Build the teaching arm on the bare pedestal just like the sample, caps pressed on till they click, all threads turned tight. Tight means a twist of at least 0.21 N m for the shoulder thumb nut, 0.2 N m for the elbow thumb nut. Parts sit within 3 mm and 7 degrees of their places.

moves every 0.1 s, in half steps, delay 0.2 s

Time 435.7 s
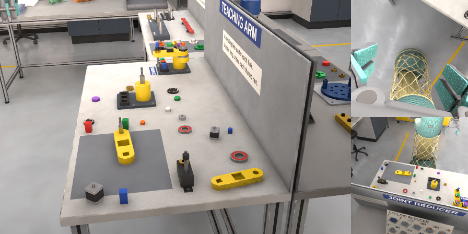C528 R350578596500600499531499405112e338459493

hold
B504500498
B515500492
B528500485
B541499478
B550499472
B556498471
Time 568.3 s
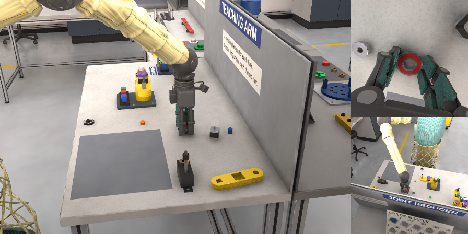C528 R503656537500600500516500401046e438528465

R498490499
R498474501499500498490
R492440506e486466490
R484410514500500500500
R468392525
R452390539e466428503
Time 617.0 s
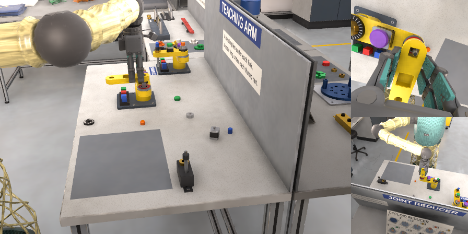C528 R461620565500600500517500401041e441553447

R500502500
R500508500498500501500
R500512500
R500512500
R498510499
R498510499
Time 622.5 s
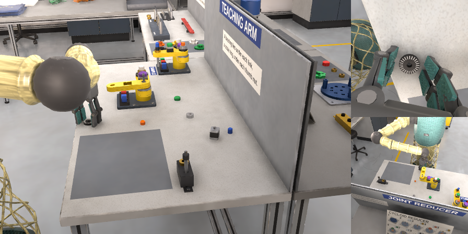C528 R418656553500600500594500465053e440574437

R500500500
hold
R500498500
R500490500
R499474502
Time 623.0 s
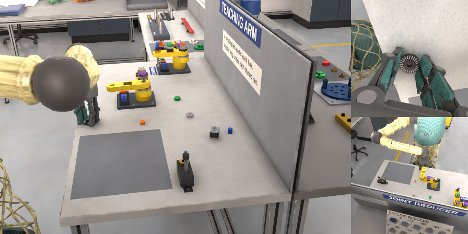C528 R418656553500600500594500465036e440574437

R501442502500496500500
R504414501500490500500e496452491
R510398503500484500500e495450488
R515396504499480502500e495444496
R525398509499478502500e495442496
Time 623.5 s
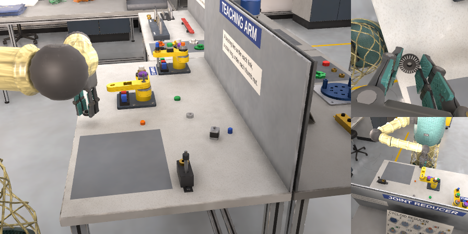C528 R419641553501600500595499469035e439564435

R534404511498478499500e496452501
R550412514498476499500e496458505
R566424518500476500500e498466508
R579442522500476500500e502480517
R591460525500476500500e505490520
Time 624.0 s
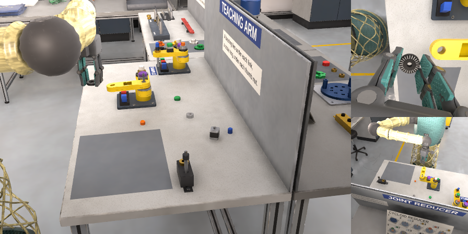C528 R429615555500600500600500491035e438551436

R598480527501478498500e508502525
R600496527501480498500e510508532
R598512527501484498500e511512536
R593522523501488498500e510516532
R568526516e509520527
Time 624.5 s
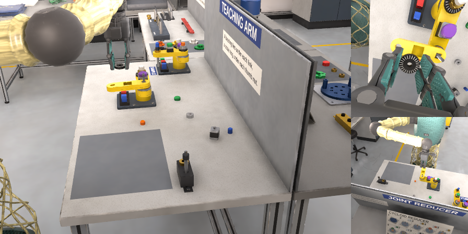C528 R454608563499600500599501512035e440551444

R541524511501498496500
R519516505
hold
hold
R498500501
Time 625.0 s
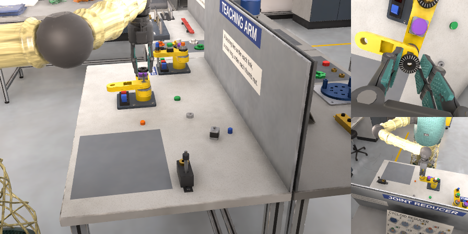C528 R468613566500600500599500516035e442554448

hold
hold
R499502502
R498506501498500501500
R497510503
R499510502
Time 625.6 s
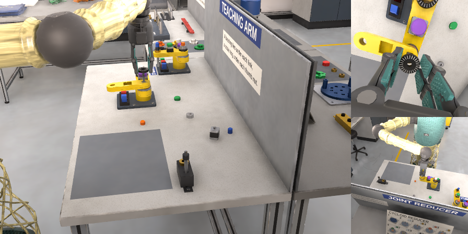C528 R468613566500600500599500516035e442554449

R500510500
R498512499
R498512499
R499514502
R499512502
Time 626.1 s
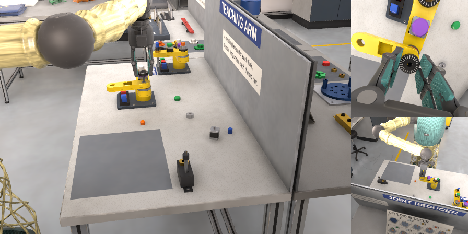C528 R468616566500600499599500516035e442555449

R498510501e501510498
R498510499e501516496
R499512502e501514496
R499512502e501508498
R499510502e500502500
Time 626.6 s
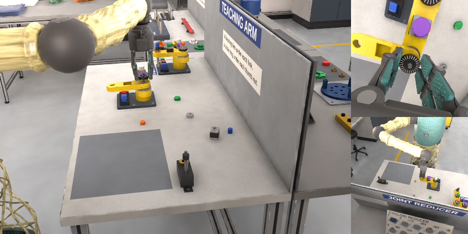C528 R468620566500600499599500516035e442558449

R498510499e500502500
R498510501e500502500
R499510502e501508498
R499506502
hold
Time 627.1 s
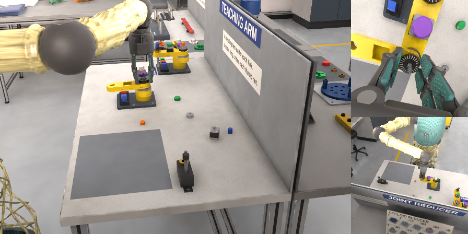C528 R468623566500600499599500516035e443559449

hold
R498500499500500500510
R498500499500500500509
R499500502
hold
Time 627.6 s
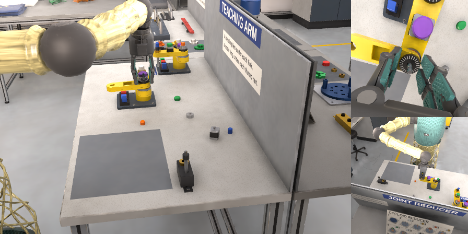C528 R467623566500600499599500516045e443559449

R500500500
hold
hold
hold
R499486502
R500470500
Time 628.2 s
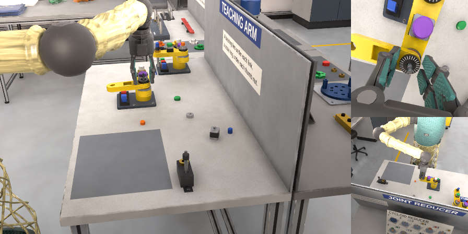C528 R467623566500600499599500516045e443559449

R502450501e498476501
R509440498500496500500e498476501
R530454496500486500500e499484504
R555480494500474500497e500496506
R581518491500454500500e505518514
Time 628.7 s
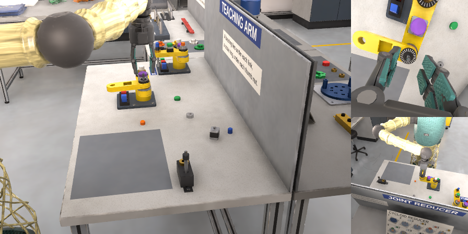C528 R471611566500600499598500521045e442554449

R598548489500438500500e507534519
R598566489501430498500e507542519
R589576491501426498500e508546525
R579588491501426498500e506554522
R573596491501432496500e506556522
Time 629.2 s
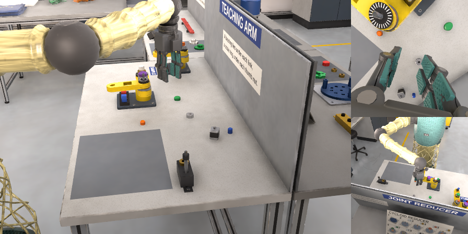C528 R495624563499600499571501571042e444563455

R554598494501448496500e505550520
R532590496501466498500
R515560500501484498500
R504528501e501516504
R498512501e500512500
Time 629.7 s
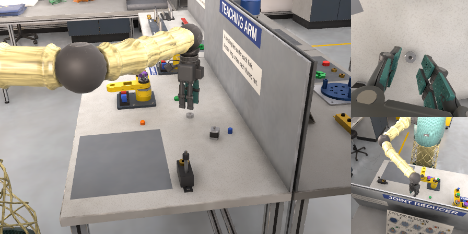C528 R508647562500600500536500593042e445574460

hold
hold
R500500500
R498502499
R499516502
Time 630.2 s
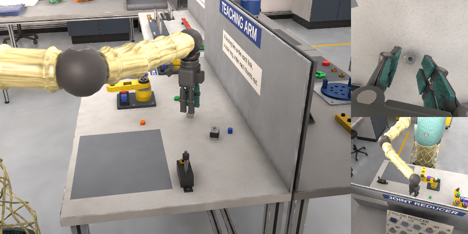C528 R508648562500600500536500593042e445576460

R501528502498498499500
R499532502
R499526502500500500500e498518499
R500514500
hold
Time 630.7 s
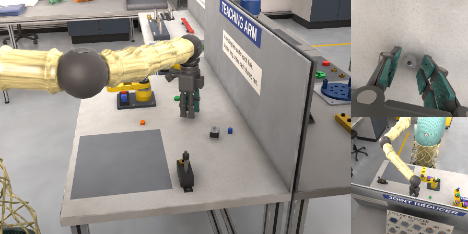C528 R508655562500600499535500594042e445579461

hold
hold
R500500500500500500474
R500500500
hold
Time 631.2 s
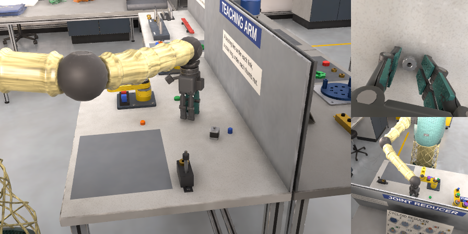C528 R508655562500600500535500594041e445580461

hold
R500498500
R500490500
R498476499500498500492
R493448502500488500500e501474496
